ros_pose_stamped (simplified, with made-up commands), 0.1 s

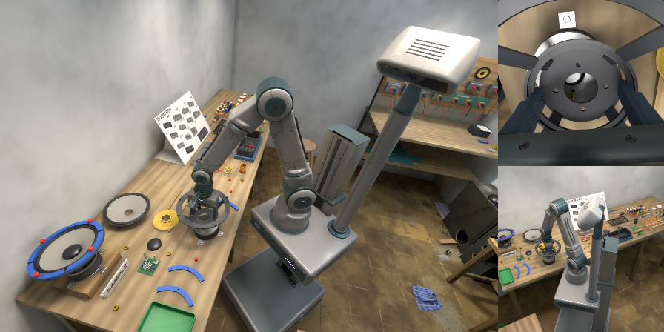R 347 -206 93, 1 0 -100, 66 -75 1, 81. Base. Camera 630 359 848, -52 -59 -62, -80 59 10
pose: {position: {x: 0.3466, y: -0.2061, z: 0.0928}, orientation: {x: 0.936, y: 0.352, z: 0.002, w: 0.003}}
gripper: {position: 0.0807}
base: {forward: 0.0000, left: 0.0000, turn_left: 0.000}

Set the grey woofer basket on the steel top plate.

pose: {position: {x: 0.3443, y: -0.1907, z: 0.0887}, orientation: {x: 0.936, y: 0.352, z: 0.002, w: 0.001}}
gripper: {position: 0.0897}
base: {forward: 0.0001, left: 0.0000, turn_left: 0.000}
